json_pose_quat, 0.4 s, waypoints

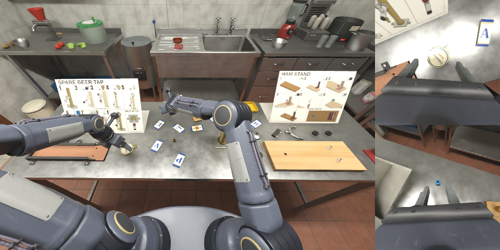R 704 126 57, 61 31 -73, 46 -89 0, 41. L 441 329 60, 23 -11 -97, -42 -91 0, 96. Base. Head 0 49. Camera 51 2 658, 66 0 -75, 0 -100 0
{"right": {"position": [0.704, 0.126, 0.057], "rotation": [0.087, -0.904, -0.218, -0.358], "gripper": 0.041}, "left": {"position": [0.441, 0.329, 0.060], "rotation": [0.027, 0.968, -0.216, 0.122], "gripper": 0.096}, "base": [0.000, 0.000, 0.000], "head": [-0.001, 0.852]}

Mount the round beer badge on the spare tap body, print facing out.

{"right": {"position": [0.736, 0.141, 0.022]}, "left": {"position": [0.453, 0.320, 0.013], "rotation": [0.027, 0.970, -0.210, 0.122]}, "head": [-0.004, 0.851]}
